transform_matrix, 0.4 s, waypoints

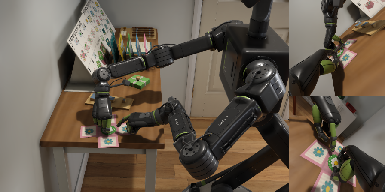R 565 27 803, 0 4 -100, -13 99 3, 16, tips 18 25 108, 17 67 108, 6 44 66, -10 42 57, -22 41 52. L 462 65 814, 34 -7 -94, -92 19 -35, 0, tips 33 -78 95, 29 -109 122, 5 -40 64, -10 -38 58, -22 -37 55. Base. Camera 419 1107 1626, 0 -85 -52, -100 -1 2
right matrix: -0.991 -0.133 0.003 0.565 -0.133 0.990 0.035 0.027 -0.008 0.035 -0.999 0.803; gripper: 0.016; thumb: 0.018 0.025 0.108; index: 0.017 0.067 0.108; middle: 0.006 0.044 0.066; ring: -0.010 0.042 0.057; little: -0.022 0.041 0.052
left matrix: -0.209 -0.917 0.340 0.462 -0.978 0.195 -0.074 0.065 0.002 -0.348 -0.938 0.814; gripper: 0.000; thumb: 0.033 -0.078 0.095; index: 0.029 -0.109 0.122; middle: 0.005 -0.040 0.064; ring: -0.010 -0.038 0.058; little: -0.022 -0.037 0.055
base: 0.000 0.000 0.000

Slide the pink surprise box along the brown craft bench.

right matrix: -0.995 -0.099 0.004 0.570 -0.099 0.994 0.034 0.022 -0.007 0.033 -0.999 0.828; thumb: 0.017 0.025 0.106; index: 0.017 0.068 0.107; middle: 0.006 0.043 0.073; ring: -0.010 0.040 0.065; little: -0.022 0.039 0.058
left matrix: -0.209 -0.917 0.340 0.462 -0.978 0.195 -0.074 0.065 0.001 -0.348 -0.938 0.813; little: -0.021 -0.038 0.055
